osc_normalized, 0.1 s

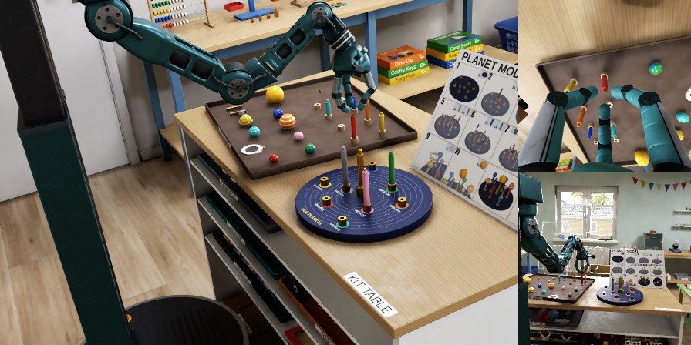R 624 -91 114, 0 1 -100, -75 66 0, 26, tips 0 -21 153, 18 10 153, -18 11 152. Base. Camera -9 -1519 755, 22 86 -46, 94 -31 -12

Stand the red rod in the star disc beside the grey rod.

[0.000, 0.005, -0.063, -0.014, 0.002, 0.000, 0.65, 0.000, 0.000, 0.000, 0.000, 0.000, 0.000, 0.000, 0.000, 0.000, 0.000, 0.000, 0.000]
